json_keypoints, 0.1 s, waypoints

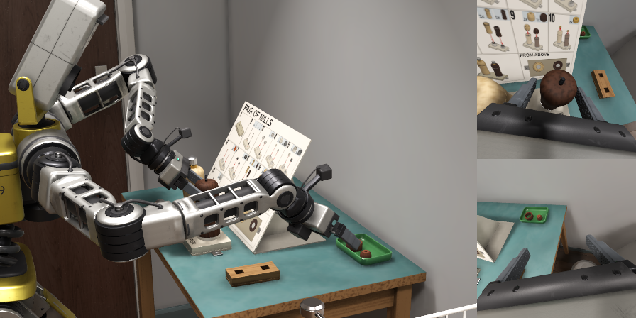R 557 -435 152, 69 29 -66, 39 -92 0, 110. L 410 -66 132, 71 -25 -66, -33 -95 0, 76. Base. Camera -79 -1690 773, 32 90 -31, 94 -34 -2
{"right": {"points": [474.0, -469.7, 231.5, 531.3, -374.8, 152.0, 582.0, -494.5, 151.9]}, "left": {"points": [325.1, -36.3, 211.4, 394.1, -111.0, 131.8, 425.4, -20.6, 131.5]}, "base": [0.0, 0.0, 0.000]}

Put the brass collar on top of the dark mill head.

{"right": {"points": [475.7, -470.4, 231.2, 531.3, -374.3, 151.8, 583.8, -493.2, 150.9]}, "left": {"points": [294.2, -24.2, 243.4, 362.9, -98.7, 163.3, 394.2, -8.3, 163.3]}}
